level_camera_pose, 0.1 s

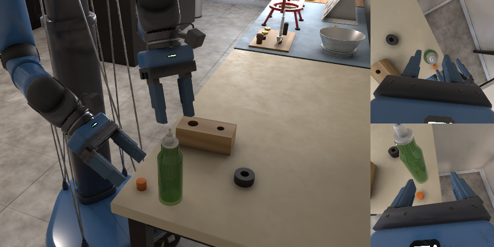R -109 468 569, 76 57 -32, -34 -7 -94, 80. L -14 345 578, 17 93 -34, -86 -4 -51, 48. Base. Camera 1427, 1 54 84, 100 -2 0
R473617392576557468466493406080 L496586395517593466414496449048 B500500500

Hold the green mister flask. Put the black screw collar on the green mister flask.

R478621397587538468467497406080 L500584396521594471431493428068
